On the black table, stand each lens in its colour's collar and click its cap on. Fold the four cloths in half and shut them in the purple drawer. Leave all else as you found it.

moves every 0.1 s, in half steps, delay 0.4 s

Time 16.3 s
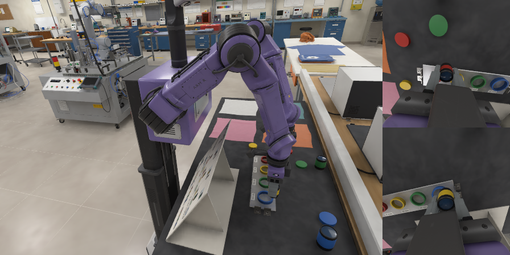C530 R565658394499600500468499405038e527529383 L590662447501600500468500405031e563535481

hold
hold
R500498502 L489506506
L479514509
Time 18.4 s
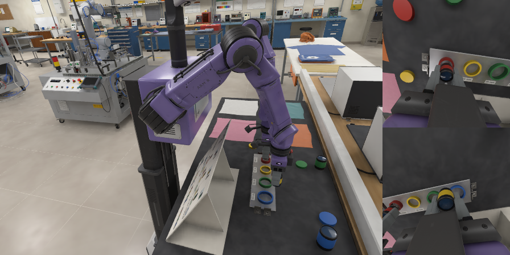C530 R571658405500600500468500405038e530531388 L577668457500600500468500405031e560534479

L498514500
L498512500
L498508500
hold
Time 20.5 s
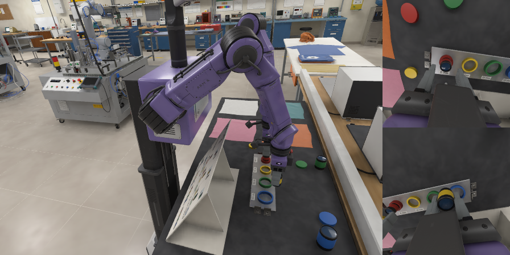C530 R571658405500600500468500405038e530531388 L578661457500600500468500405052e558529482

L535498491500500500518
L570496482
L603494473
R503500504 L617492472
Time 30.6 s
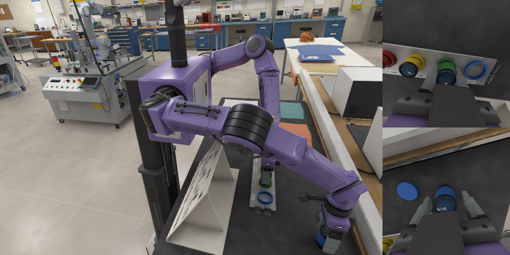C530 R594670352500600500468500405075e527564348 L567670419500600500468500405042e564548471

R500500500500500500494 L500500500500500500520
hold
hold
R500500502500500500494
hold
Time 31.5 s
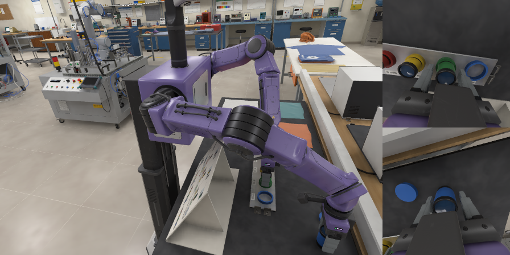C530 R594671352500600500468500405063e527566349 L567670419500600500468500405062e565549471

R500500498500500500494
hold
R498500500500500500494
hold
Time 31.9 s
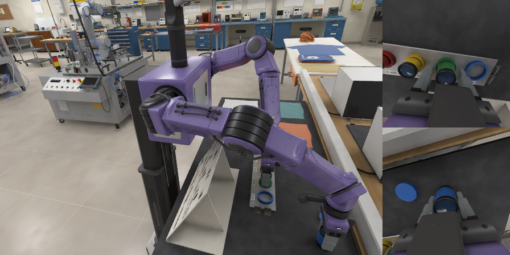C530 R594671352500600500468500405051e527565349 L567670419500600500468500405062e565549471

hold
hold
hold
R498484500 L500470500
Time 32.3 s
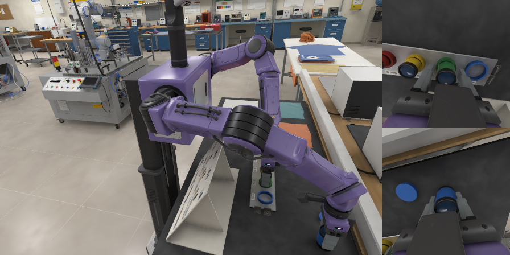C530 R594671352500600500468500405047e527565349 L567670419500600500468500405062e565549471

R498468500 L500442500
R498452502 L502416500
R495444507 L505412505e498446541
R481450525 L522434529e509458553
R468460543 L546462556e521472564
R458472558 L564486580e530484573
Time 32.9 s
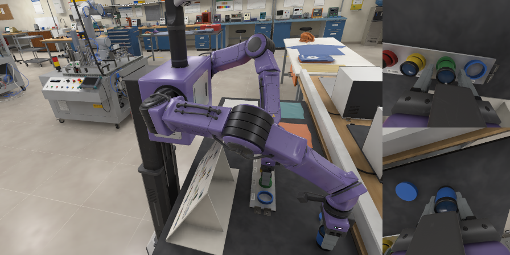C530 R594670352500600500468500405047e527564348 L567667419500600500468500405062e565547472

R453478567 L574498593e531490576
R449484572 L576502596e531496578
R448488574 L574504597e529500581
R446494574 L576506596e527502581
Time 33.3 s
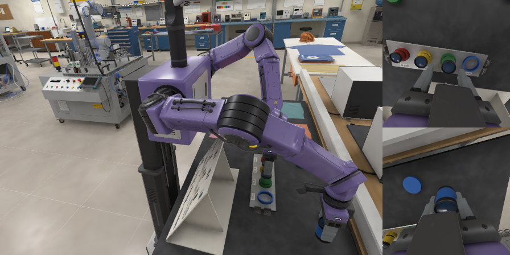C530 R591662354500600500467500405047e524558348 L569656422500600500468500405062e565540479

R446496576e499466518 L574506597e524506582
R446498578e501468522 L576506596e522508582
R444498578e504470526 L576506596e518510582
R446498578 L576504598e515514581
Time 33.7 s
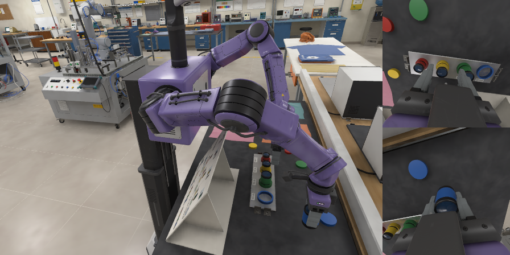C530 R584660365500600500468500405047e522550349 L581656436500600500468500405062e570539491

R444498576 L576504596e511514579
R446498576 L576504596e509518578
R446498576 L574508593e508522572
R446498578 L559518575
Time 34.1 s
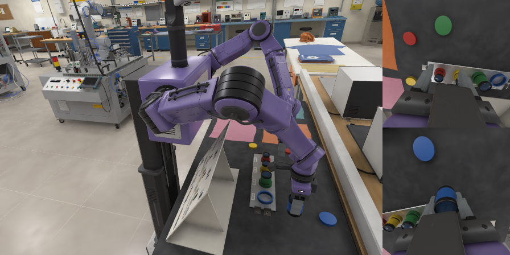C530 R576660376500600500468500405047e522545352 L593657450500600500468500405062e574540504

R448500574 L542530553
R460510558 L525542531
R473520536 L517546520
R485528520 L514548516
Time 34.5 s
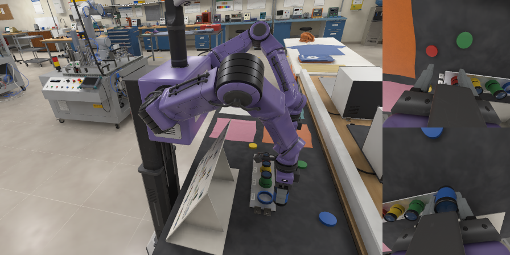C530 R568660388500600500468500405047e524540358 L604657465500600500468500405062e576542516

R491530511 L514546516
R495522509 L510534513
hold
L503508504
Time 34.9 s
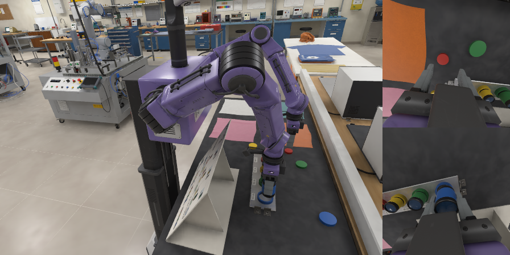C530 R562661398500600500468500405047e526537366 L610663472500600500468500405062e578547519

hold
hold
hold
R500502500 L500508500
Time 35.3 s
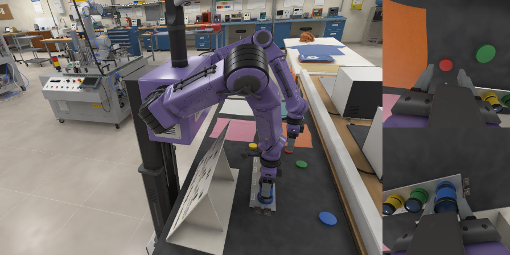C530 R561665400500600500468500405047e529539368 L612669474500600500468500405062e579551519

R500504500 L500516500
R500506500 L498522500
R500508500 L498526498e506518497
R498508500 L498526498
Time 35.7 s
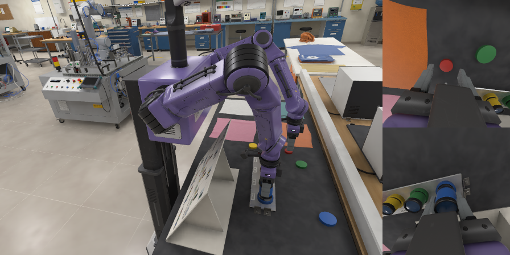C530 R561665400500600500468500405047e529539368 L612669474500600500468500405062e579551519

R498510500 L500526498
R498508500e504510497 L500524500
R500510500 L500520500
R500508500 L500516500
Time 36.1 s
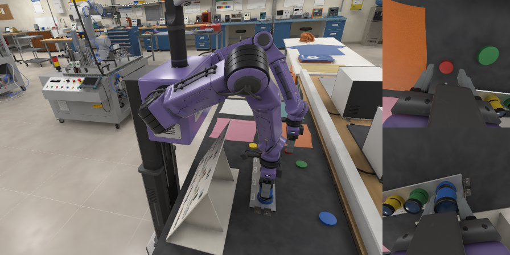C530 R561666400500600500468500405047e530539369 L612672474500600500468500405062e580553518

R500508500 L500514500
hold
hold
R500500500
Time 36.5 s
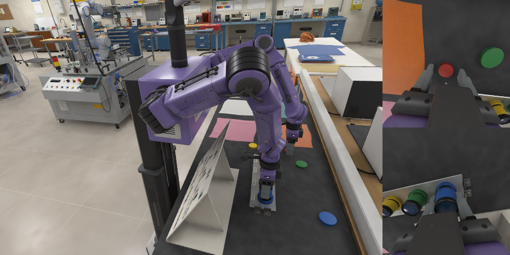C530 R561668400500600500468500405047e530541369 L612675473500600500468500405062e581556517

hold
hold
R498500500500500500520 L500500500500500500494
hold
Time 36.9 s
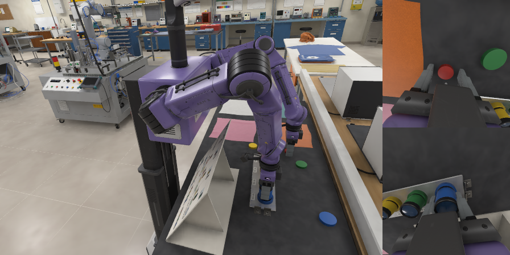C530 R561669400500600500468500405047e531542369 L612677473500600500468500405062e581557516

L500500500500500500494
hold
hold
hold
R500500500 L498500500500500500494
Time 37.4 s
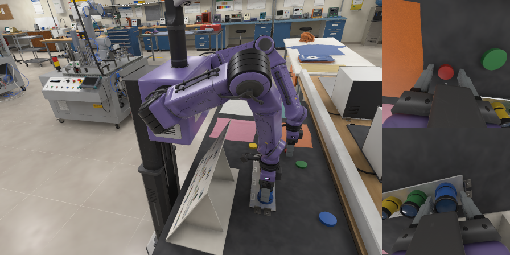C530 R561669400500600500468500405067e531542369 L612677473500600500468500405062e581557516

hold
L498500500500500500494
hold
L500500500500500500494
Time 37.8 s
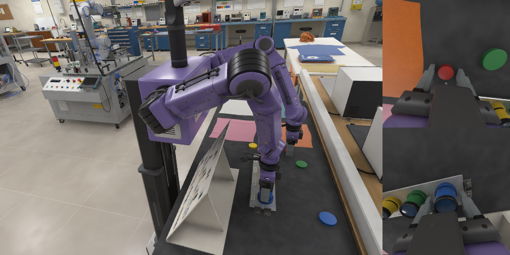C530 R561669400500600500468500405067e531542369 L612677473500600500468500405056e581557516

hold
L500500500500500500494
hold
L500500500500500500494
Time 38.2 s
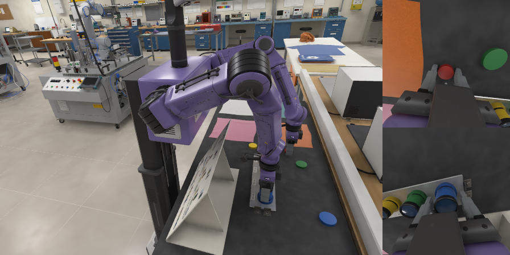C530 R561669400500600500468500405067e531542369 L612677474500600500468500405044e581557516

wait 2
R500470500 L496476499
R502442500 L494452497
R502416500 L489430495
R506412497500500500509e451454468 L483424494e481446521
R528434484e467480464 L467434482e481450509
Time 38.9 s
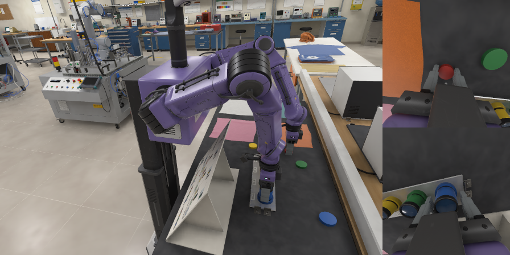C530 R561669400500600500468500405067e531542369 L612677473500600500468500405037e581557516

R556464468e487510461 L453448468e483454494
R582490454e503534465 L441460456e483456478
R594504447e514548470 L437468450e483458468
R597508444e519552475 L433476451e485464462
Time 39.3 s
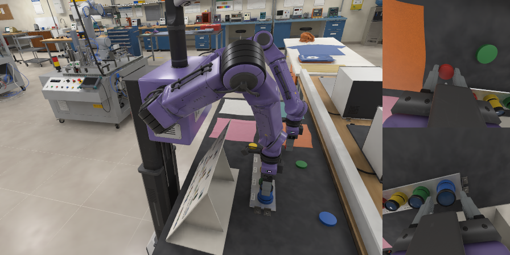C530 R561659400500600500468500405069e526535366 L611669473500600500468500405037e579551518

R595508444e522554481 L431486453e486470458
R595508446e522554487 L431494455e488476455
R595508446e523556493 L433498455e487480451
R597508446e526558498 L433500455e487482449
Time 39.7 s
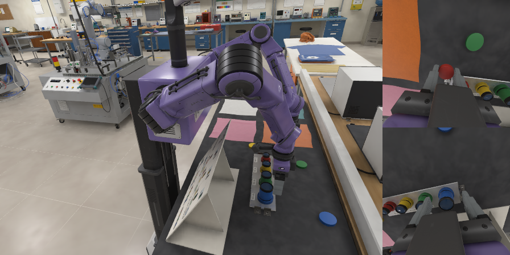C530 R571655394500600500468500405076e525538361 L603662468500600500468500405037e576544516

R597508444e529562504 L437500456e485484452
R597508444e530564510 L453500468e489488463
R592510449e530568516 L471500482e493494479
R573526461 Le497498492
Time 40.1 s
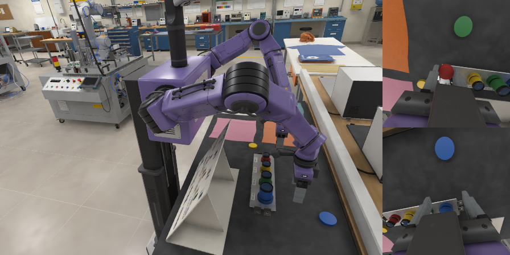C530 R585656386499600500468500405076e528547358 L593660461500600500468500405037e574539509

R549542477
R530556486
R519558491
R511546494
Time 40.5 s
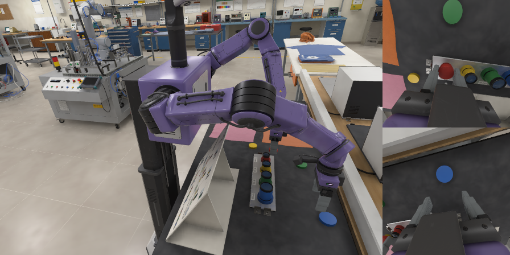C530 R600657377499600500468500405076e532557359 L585660455500600500468500405037e572537503

hold
hold
hold
hold
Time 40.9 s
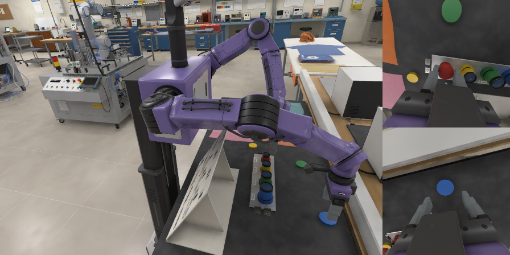C530 R607664374499600500468500405076e536566362 L584660455500600500468500405037e572537503

hold
L488504502
L477508505
L467510509
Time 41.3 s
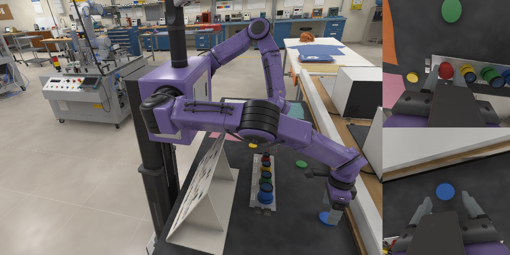C530 R607668374500600500468500405076e537569363 L584660455500600500468500405037e572537503

L465510511
L473512508
L483514506
L490514503
L494514503
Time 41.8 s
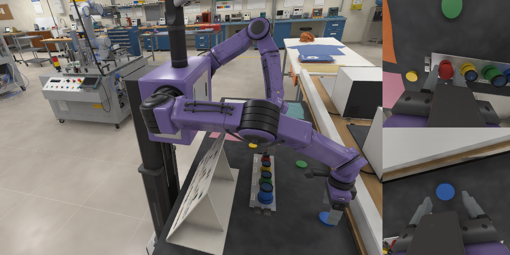C530 R608668374500600500468500405076e537569363 L582661455500600500468500405037e572537501

L496510501
L498506500
hold
hold
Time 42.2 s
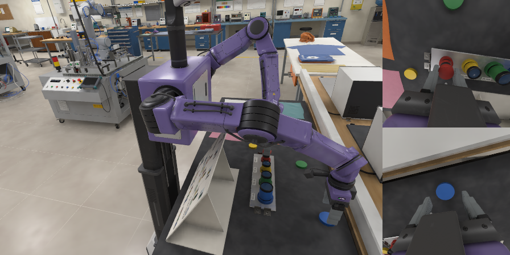C530 R607668374500600500468500405076e537569363 L578663456500600500468500405037e571536499

L500502500
L500504500
L500506500
L500508500
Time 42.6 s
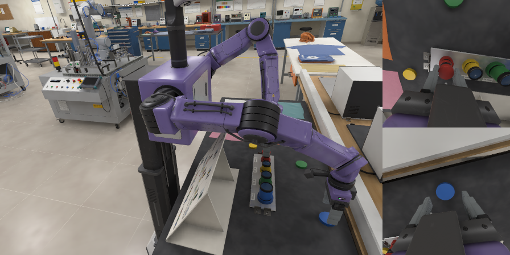C530 R607668374500600500468500405076e537569363 L578664457500600500468500405037e571537498

L500508500e506508499
L500508500
L500508500
L498510500
hold
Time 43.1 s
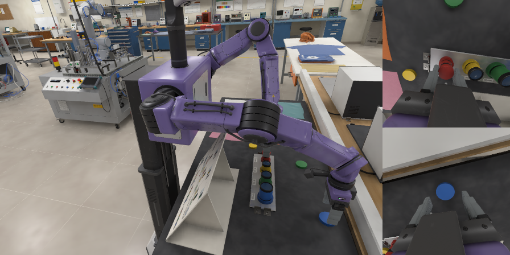C530 R607668374500600500468500405076e537569363 L578665457500600500468500405037e571537497

hold
hold
hold
L500506500500500500492
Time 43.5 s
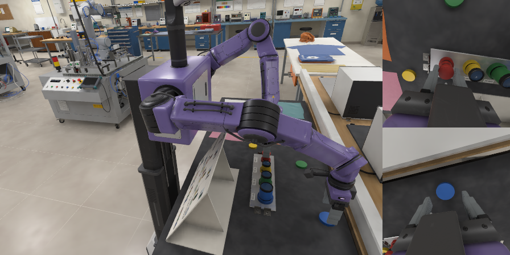C530 R607668374500600500468500405076e537569363 L578666457500600500468500405037e572538497

L500508500
L500510500
L500512500
L500516500
L500518500
L500520502
L500522502
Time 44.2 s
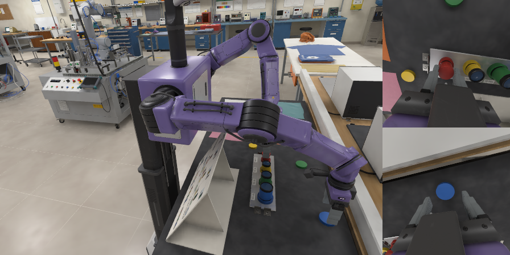C530 R607668374500600500468500405076e537569363 L578666457500600500468500405037e572538497

hold
hold
hold
hold
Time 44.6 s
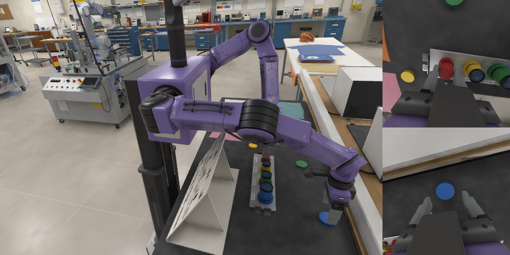C530 R607668374500600500468500405076e537569363 L578667457500600500468500405037e572538496

L498516500
L498518500500500500490
L498520500
L498522500
L498524500500500502500
L498524500
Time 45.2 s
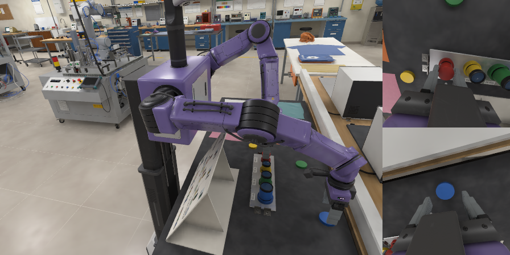C530 R607668374500600500468500405076e537569363 L578668457501600500468500405037e572539496

hold
L500520500
hold
hold
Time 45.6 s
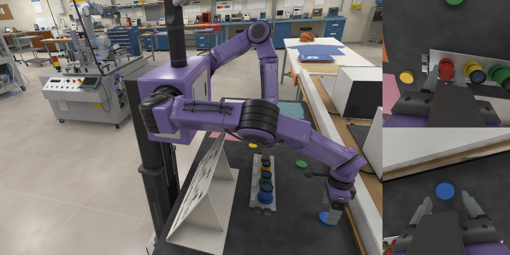C530 R607668374500600500468500405076e537569363 L578668457501600500468500405037e571539495

hold
L500512500
L500508500
L500502500
L500496500
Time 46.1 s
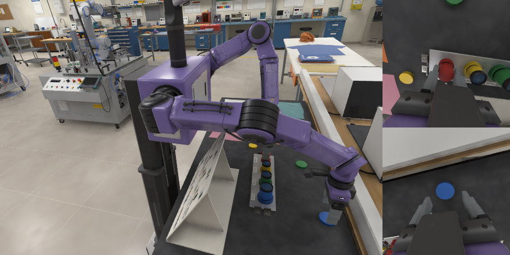C530 R607667374500600500468500405076e537569363 L578669457501600500468500405037e572539495

L500492500
L500488500
L498488500
hold
hold
